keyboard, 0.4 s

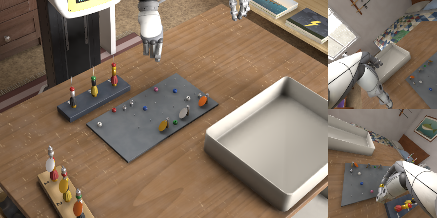R 26 1074 1355, 8 100 -3, 7 -3 -100, 3, tips 18 37 122, 19 64 123, 7 48 74, -10 44 66. L 216 880 1365, 0 100 0, -56 0 83, 104, tips 9 10 133, 25 -112 135, 6 -113 135, -11 -113 131. Camera 1203, 3 69 72, 100 -5 0

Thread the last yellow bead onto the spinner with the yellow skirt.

R> a63 r26 s23 q15 x3
